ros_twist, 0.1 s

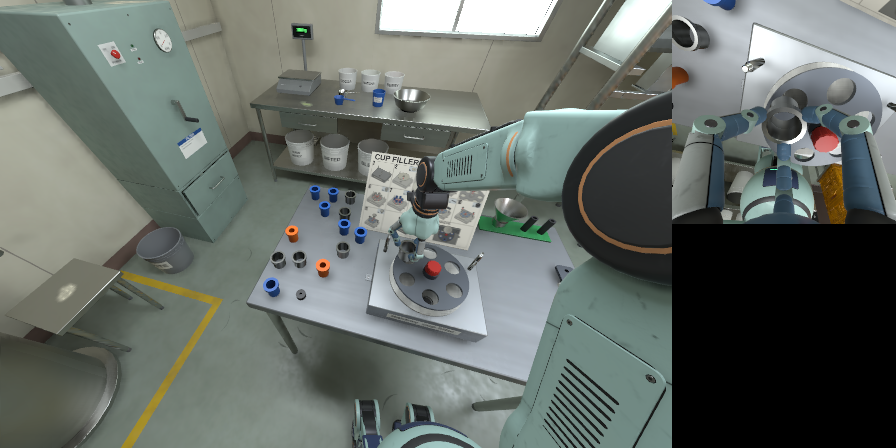R 443 34 179, 0 1 -100, -39 -92 -1, 45, tips 0 -30 145, 26 15 146, -26 15 145. Base. Camera 52 215 706, 66 5 -75, 7 -100 0

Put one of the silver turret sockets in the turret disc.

twist: {linear: {x: 0.018, y: -0.032, z: -0.024}, angular: {x: 0.00, y: 0.00, z: 0.00}}
gripper: {position: 0.030}
thumb: {thumb_x: 0.000, thumb_y: 0.000, thumb_z: 0.000}
index: {index_x: 0.000, index_y: 0.000, index_z: 0.000}
middle: {middle_x: 0.000, middle_y: 0.000, middle_z: 0.000}
cmd_vel: {linear: {x: 0.000, y: 0.000}, angular: {z: 0.00}}
